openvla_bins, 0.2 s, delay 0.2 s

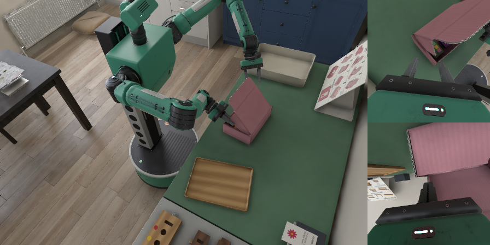R 254 0 1299, 77 62 -15, 61 -66 44, 2. L 383 -226 1385, 17 94 28, -98 16 8, 55. Base. Camera 1135, -11 -63 -77

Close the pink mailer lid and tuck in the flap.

128 128 128 128 128 128 0 132 122 103 163 138 163 167 128 128 128
